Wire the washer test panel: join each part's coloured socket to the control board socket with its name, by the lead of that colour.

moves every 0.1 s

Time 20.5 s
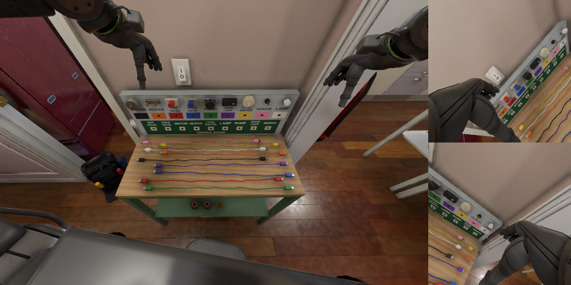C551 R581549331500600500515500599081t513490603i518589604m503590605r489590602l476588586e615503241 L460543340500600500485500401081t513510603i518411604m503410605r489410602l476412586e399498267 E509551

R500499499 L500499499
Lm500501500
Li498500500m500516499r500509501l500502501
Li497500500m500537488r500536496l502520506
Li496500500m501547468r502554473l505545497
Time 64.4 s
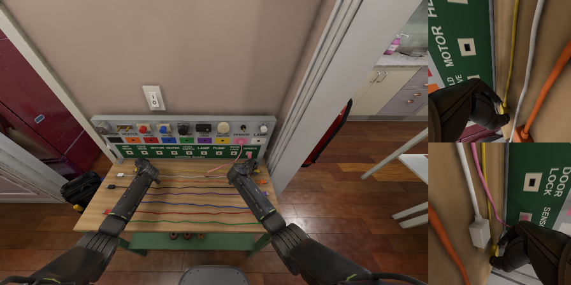C545 R558659353576565499502499600008t513524604i513554605m506537562r492534555l482533550e558620263 L400659356423564501499500400008t512476604i513446605m505463562r492466555l482467550e423616259 E500545

Rt500503499i500496499 Lt500499500i500503499m499500500r499500500l500501500
Rt501509498i501491498m500500499r500500499l500500498 Lt501494499i501507498m500500499r500500499l500500499
Rt501514496i502487496m500500497r500500497l501500498 Lt501490498i502511497m500500497r500500498l500500498
Ri502488496 Lt501488497i502511497l501500498
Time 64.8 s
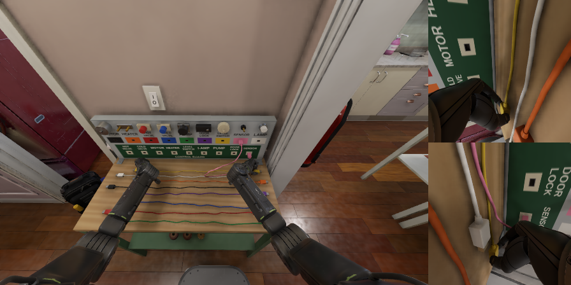C545 R558659353576565499502499600006t513526604i513552605m506537560r492534553l482533549e558620264 L400659356423564501499500400006t513475604i514449605m505463560r492466553l482467548e422616259 E500545

R500496499t501512497m500500497l501501498 L501495499i501511497r500500498l501500498
R499490499m500500497r500500498l501500498 L502487499m500500497r500500498l501500498
R498482499500497500500r500500498 L505476498500502500500i501511496r500500498
R497473498500493500500m500500497r500500498l500500498 L508465496500507500500m500500497r500500498l500500498e483496492
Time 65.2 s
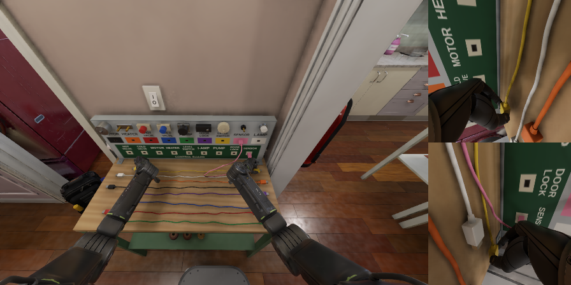C545 R558656353576564500500500600006t513526604i513551605m506537557r492534551l483533547e558620263 L401655356423564502497500400006t513475604i513449605m505463557r492466551l483467546e422616258 E500545

R495467495501487500500 L514461491501513500500
R491464491501482499500i502488496m500500498r500500498l500500498 L521461484501518500500t501488496m500500498r500500498l500500498
R488465485501478499500m500500498r500500498l500500498 L528465477501521500500
R485466481501477499500e521506477 L533469471501523501500m500500498r500499498l500499498
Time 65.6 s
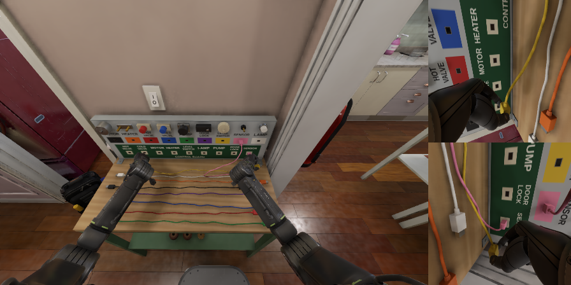C545 R555644351575564516480499598006t513526604i513552605m506537554r492533549l482533544e564621258 L408642351425564518478501403006t513474604i513449605m505463555r492467549l482467544e413615251 E500545

R484469478501476499500e517507474 L536474469501524501500
R483471477500476499500m500501498r500501499l500501499e510508471 L538478469500524501500
R482473476500476499500e509506472 L541481472500524501500
R481474476501477499500 L544484476500524500500t501489497m500499499r500499499l500499500
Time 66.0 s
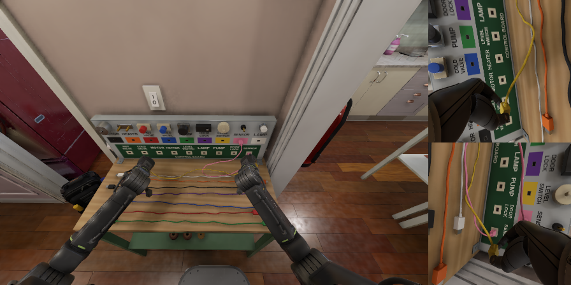C545 R548634345568563537454499589006t513526604i513552605m506538552r492534548l482534543e569624249 L421635343432563538452501412006t513474604i513449605m505463553r492466548l482466543e405612241 E500545

R479475478501477500500 L547486482501524500500
R476477481501477500500r499501499l500501500 L549489488501524500500
R473479487501476500500 L550492493501524501500
R470481493501476499500 L551495498501524501500r499499499
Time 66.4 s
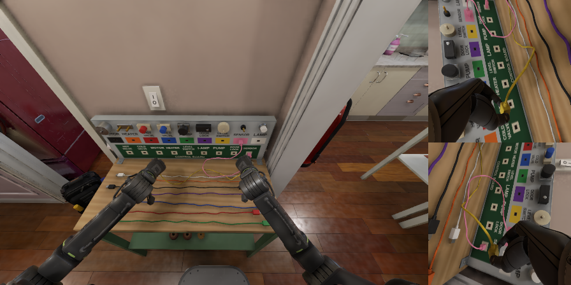C545 R539627340556562555432498573006t513526604i513552605m506538552r491535547l482535543e575623245 L437632339444562555430501428006t513474604i513449605m505462553r492465547l482465543e401609239 E500545

R468484499501476499500 L550497502500524500500
R467487505500477500500 L550498506501524500500
R466490511500476500500 L549501510501524500500
R467492515500476500500 L548504513501524500500
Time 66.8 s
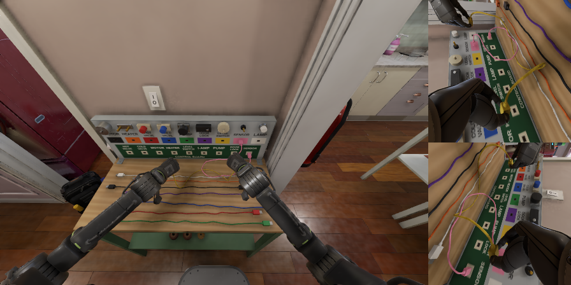C545 R528623342540561568414498552006t513526604i513552605m506538552r491535547l482535543e579621250 L454632342461561569414501450006t513474604i513449605m505462553r491464547l482465543e401609245 E500545

R469495518501476500500 L544509518500524500500
R470496521501476500500 L539515524500524500500
R473497525501476500500 L529521530501525500500
R476498528500476500500 L516527534501525500500
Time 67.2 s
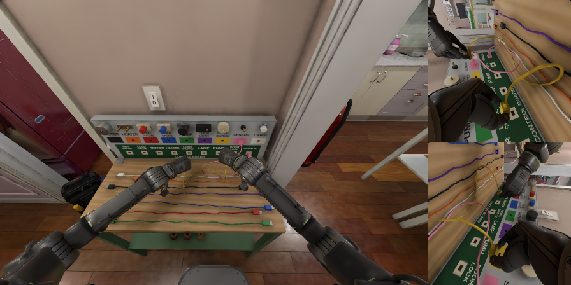C545 R517621349521560577404499527006t513526604i513552605m506538552r491535547l482535543e582616260 L467637350480561577403500475006t513474604i513449605m505462553r491464547l482465543e403606256 E500545

R483501530500477500500 L506528536501524500500
R492502531500479500500 L500526535501521500500
R499503528500484500500 L496520531501516500500
R503502522500490501500 L494513525
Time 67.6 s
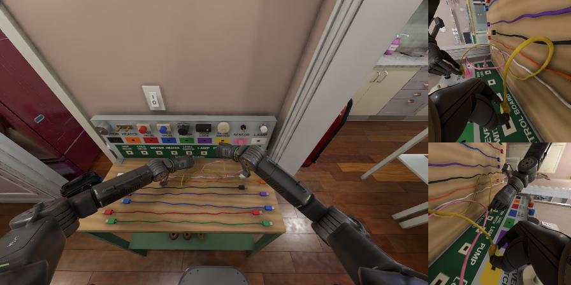C545 R513622358503560580400500504006t513526604i513551605m506538552r491535547l482535543e586607271 L469646361499560580400500499006t513474604i513449605m505462553r491464547l482465543e402593271 E500545

R503501514500495501500 L493507518501504500500
hold
hold
R500499500
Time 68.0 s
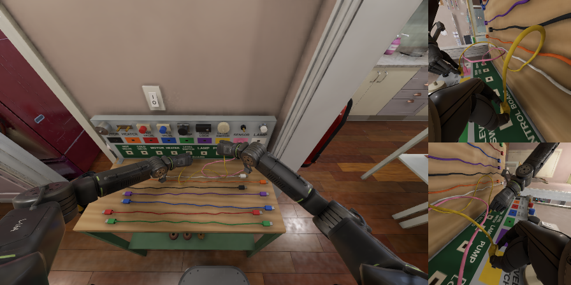C545 R513622361500560580400499501006t513526604i513551605m506538552r491535547l482535543e587604274 L467647364501559580400500501006t513474604i513449605m505462553r491464547l482465543e402586279 E500545

hold
hold
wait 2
R500499508 L503499502500502501500
R499499516499500500500 L504498506500503502500
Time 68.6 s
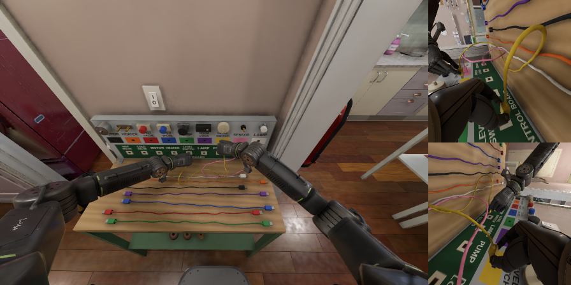C545 R513622362500560580400499501006t513526604i513551605m506538552r491535547l482535543e587604275 L467647365501560580400500501006t513474604i513449605m505462553r491464547l482465543e403585280 E500545

R499500518 L503498508
R500500514 L501498508
R501500508 L500499506
R500498505 L501498504
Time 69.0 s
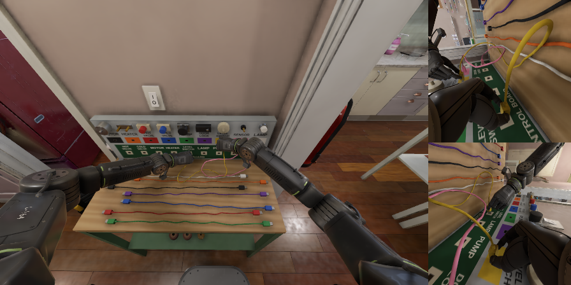C545 R513623367500561579400499501006t513526604i513551605m506538552r491535547l482535543e585602278 L468647367502560580400499503006t513474604i513449605m505462553r491464547l482465543e405579285 E500545

R500499504 L500498504
R500499505 L501499505
R501500505 L501500505
hold
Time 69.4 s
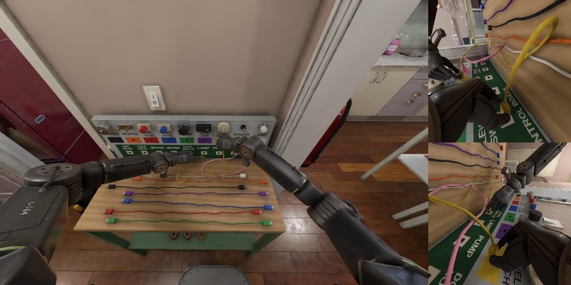C545 R513622369500561579400499501006t513526604i513551605m506538552r491535547l482535543e584602280 L468647369502560580400499503007t514475604i513450604m505462553r491464547l482465543e406577288 E500545

L501500504t499488496i501508498
hold
hold
hold
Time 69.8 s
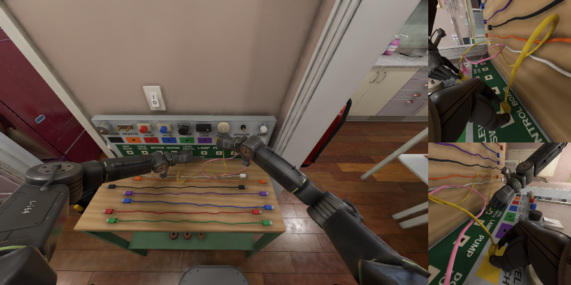C545 R513622369500561579400499501006t514526604i513551605m506538552r491535547l482535543e584601280 L468647370502560580400499503007t514475604i513449605m505462553r491464547l482465543e407576289 E500545

L501500499
L501500494
L501500490t498487496i502510497
L501500489
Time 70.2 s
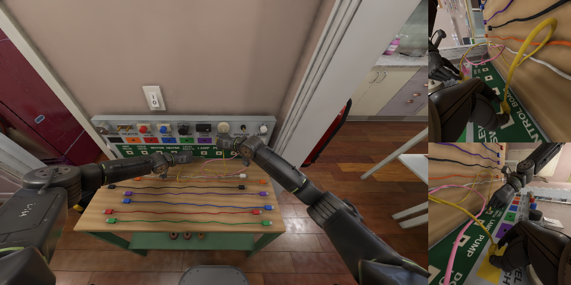C545 R513623369500561579400499501006t514526604i513551605m506538552r491535547l482535543e584601280 L468647368502560580400499503006t512474604i513448605m505462553r491464547l482465543e405579286 E500545

L500499491
L500499494
Lt502489497
Rt499512496r500501500
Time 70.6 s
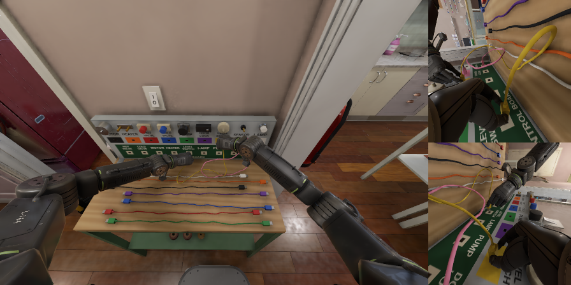C545 R513622369500561579400499501006t514526604i513551605m506538552r491535547l482535543e584601280 L468647366502560580400499503006t511474603i514448605m505462553r491464547l482465543e403581283 E500545

hold
hold
hold
L501500502502495495500t503489497
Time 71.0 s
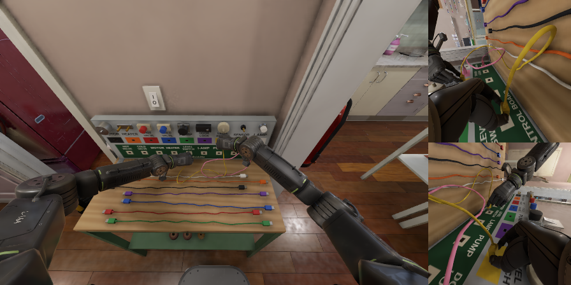C545 R513622369500561579400499501006t514526604i513551605m506538552r491536547l482535543e584601280 L468647366502560580400499503006t511474604i514448605m505462553r491464547l482465543e403581283 E500545

L500501505504491491500
L498502506503491492500
R501500502500500500500 L496501507
L498500507501497499500
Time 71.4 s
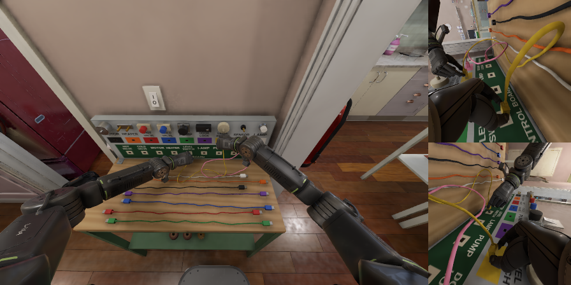C545 R513622369500561579400499501006t514526604i513551605m506538552r491536547l482535543e584601280 L467647368500557582400507495006t512474604i514448605m505462553r491464547l482465543e405590278 E500545

L500500506
L501500506
L500500505
Rt498512497 L500500505
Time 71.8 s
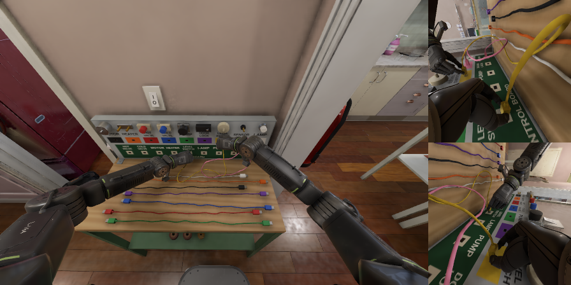C545 R513623369500561579400499501006t513526604i513551605m506538552r491536547l482535543e584601280 L467647370499557582400507494006t513474604i514448605m505462553r491464547l482465543e406590279 E500545

hold
hold
hold
hold
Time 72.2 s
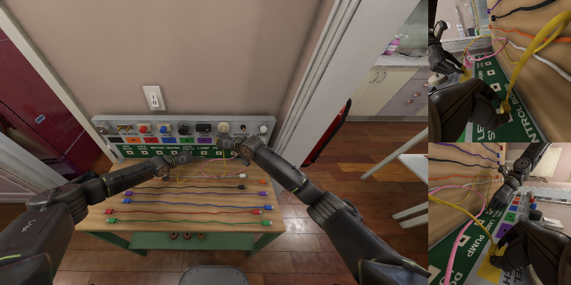C545 R513623370500561579400499501006t513526604i513551605m506538552r491536547l482535543e584601281 L467647370499557582400507494006t513474604i514448605m505462553r491464547l482465543e406590280 E500545

R501500504t500518493i503482493m500500501 L500499504t502483494i502517493
R501499506t501522491i504479491 L501498506t503479492i503521491
R501499508t501523491i504478491 L501498509t502478492
R501500510i504478490 L501498510
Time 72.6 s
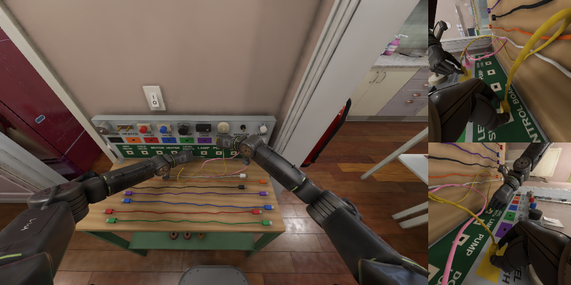C545 R513622371500561579400499501005t513527604i513551605m506538553r491536547l482535543e583601282 L468647372499557582400507494005t514474604i513449605m505462552r491464547l482465543e406589282 E500545

hold
hold
hold
hold
R501502503t499512496i501489496 L500501503t501489497i502511497
